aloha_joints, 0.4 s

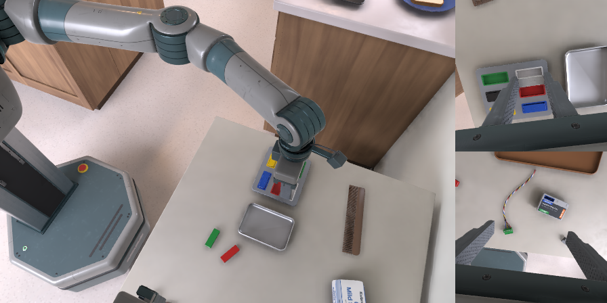R joints 99 32 -83 78 95 -103 47, 698 -226 158, 0 0 -100, 0 -100 0, 128. L joints 91 17 -88 44 87 -88 27, 833 204 42, 9 0 -100, 0 -100 1, 45. Torso joints 613. Camera 834 -151 791, -21 44 -87, 92 40 -1
[1.593, 0.289, -1.532, 0.763, 1.516, -1.534, 0.476, 0.35, 1.727, 0.563, -1.445, 1.363, 1.654, -1.800, 0.817, 1.00, 0.613]

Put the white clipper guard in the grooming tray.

[1.584, 0.258, -1.532, 0.694, 1.502, -1.514, 0.432, 0.28, 1.726, 0.564, -1.445, 1.363, 1.655, -1.800, 0.816, 1.00, 0.613]
